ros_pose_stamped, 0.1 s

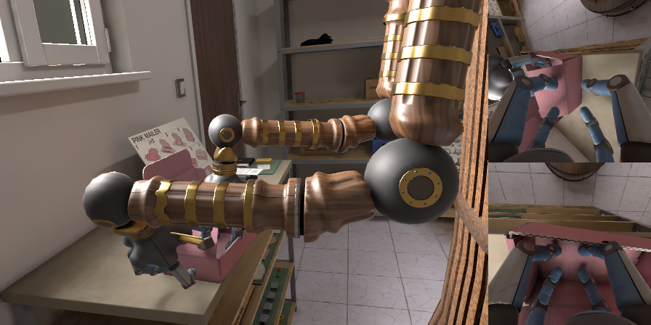R 537 -20 24, 12 1 -99, 67 74 9, 51, tips 0 -35 178, 36 0 179, 0 36 179, -36 0 179. L 559 162 76, 3 -71 -71, -60 55 -58, 70, tips 0 45 179, 45 1 179, 0 -45 179, -45 0 179. Base. Camera 202 806 454, 29 -92 -25, -96 -28 -8
right_pose: {position: {x: 0.5365, y: -0.0201, z: 0.0241}, orientation: {x: 0.363, y: 0.930, z: 0.027, w: 0.055}}
right_gripper: {position: 0.0513}
right_thumb: {thumb_x: 0.0000, thumb_y: -0.0350, thumb_z: 0.1784}
right_index: {index_x: 0.0358, index_y: 0.0004, index_z: 0.1789}
right_middle: {middle_x: 0.0002, middle_y: 0.0359, middle_z: 0.1788}
right_ring: {ring_x: -0.0357, ring_y: 0.0001, ring_z: 0.1788}
left_pose: {position: {x: 0.5595, y: 0.1623, z: 0.0763}, orientation: {x: 0.300, y: -0.874, z: 0.367, w: 0.109}}
left_gripper: {position: 0.0695}
left_thumb: {thumb_x: 0.0000, thumb_y: 0.0446, thumb_z: 0.1787}
left_index: {index_x: 0.0448, index_y: 0.0011, index_z: 0.1786}
left_middle: {middle_x: -0.0001, middle_y: -0.0445, middle_z: 0.1785}
left_ring: {ring_x: -0.0447, ring_y: 0.0003, ring_z: 0.1790}
base: {forward: 0.0000, left: 0.0000, turn_left: 0.000}

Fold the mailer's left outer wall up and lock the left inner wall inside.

right_pose: {position: {x: 0.5366, y: -0.0196, z: 0.0170}, orientation: {x: 0.365, y: 0.928, z: 0.026, w: 0.064}}
right_gripper: {position: 0.0597}
right_thumb: {thumb_x: 0.0000, thumb_y: -0.0437, thumb_z: 0.1815}
right_index: {index_x: 0.0465, index_y: 0.0046, index_z: 0.1818}
right_middle: {middle_x: 0.0002, middle_y: 0.0364, middle_z: 0.1785}
right_ring: {ring_x: -0.0361, ring_y: 0.0001, ring_z: 0.1790}
left_pose: {position: {x: 0.5656, y: 0.1559, z: 0.0700}, orientation: {x: 0.285, y: -0.876, z: 0.380, w: 0.081}}
left_gripper: {position: 0.0697}
left_thumb: {thumb_x: 0.0000, thumb_y: 0.0452, thumb_z: 0.1787}
left_index: {index_x: 0.0467, index_y: -0.0023, index_z: 0.1796}
left_middle: {middle_x: -0.0001, middle_y: -0.0446, middle_z: 0.1785}
left_ring: {ring_x: -0.0450, ring_y: 0.0003, ring_z: 0.1791}
